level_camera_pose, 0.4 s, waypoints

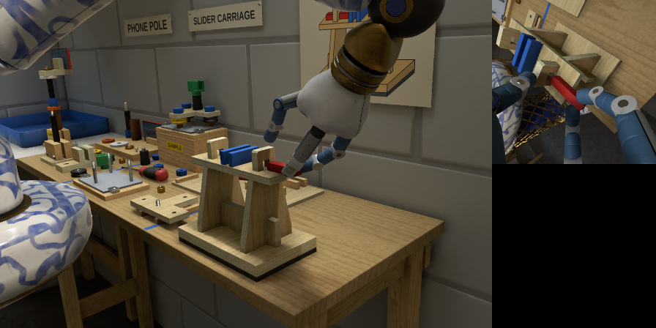R 59 167 590, -41 79 46, 50 62 -61, 38, tips 0 -56 147, 12 5 145, -12 5 146. Base. Camera 331, -1 27 96, 100 5 0
R515542398459579546550562439038t500500500i500500500m500500500 B500500500

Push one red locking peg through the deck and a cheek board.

R511542402458579546548562438024i493499497m507499497 B501500500
